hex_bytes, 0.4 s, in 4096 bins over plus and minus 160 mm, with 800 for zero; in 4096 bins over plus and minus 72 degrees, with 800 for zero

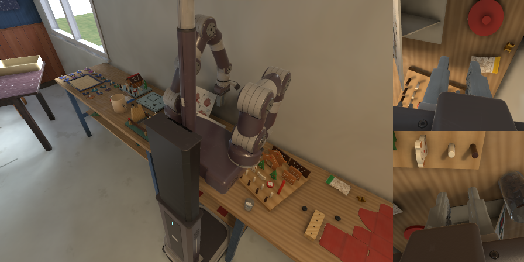R 283 827 735, -14 98 14, -67 1 -74, 25. L 147 664 1022, 0 100 0, 64 1 76, 25. Base. Camera 993, 0 65 76, 100 0 0

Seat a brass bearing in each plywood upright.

8038017FF800800800BBD7609D2A618068038439308027FB800
